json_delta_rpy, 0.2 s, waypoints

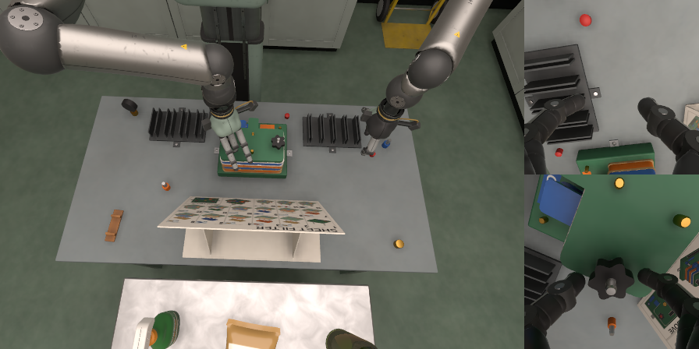R 370 19 157, 0 0 -100, 85 52 0, 50, tips 0 -35 145, 23 97 134, 0 33 147, -23 96 135. L 362 435 154, 0 0 -100, 97 -23 0, 51, tips 0 35 145, 23 -103 129, 0 -33 146, -23 -102 130. Base. Camera 777 113 906, -37 1 -93, -2 100 3

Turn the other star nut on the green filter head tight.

{"right": {"rotation": {"roll": -0.1, "pitch": 0.1, "yaw": 30.4}, "thumb": {"thumb_x": 0.0, "thumb_y": 0.1, "thumb_z": 0.1}, "index": {"index_x": 0.0, "index_y": 6.1, "index_z": -4.7}, "middle": {"middle_x": 0.0, "middle_y": -0.2, "middle_z": 0.2}, "ring": {"ring_x": 0.0, "ring_y": 4.3, "ring_z": -4.0}}, "left": {"position": {"x": 0.0, "y": -0.6, "z": 0.0}, "rotation": {"roll": 0.2, "pitch": 0.3, "yaw": -0.1}, "grip": 0.41, "thumb": {"thumb_x": 0.0, "thumb_y": -0.1, "thumb_z": 0.1}, "index": {"index_x": 0.0, "index_y": 0.7, "index_z": -0.2}, "middle": {"middle_x": 0.0, "middle_y": -0.3, "middle_z": 0.1}, "ring": {"ring_x": 0.0, "ring_y": -0.3, "ring_z": -0.3}}, "base": {"forward": -0.1, "left": -0.2, "turn_left": 0.0}}
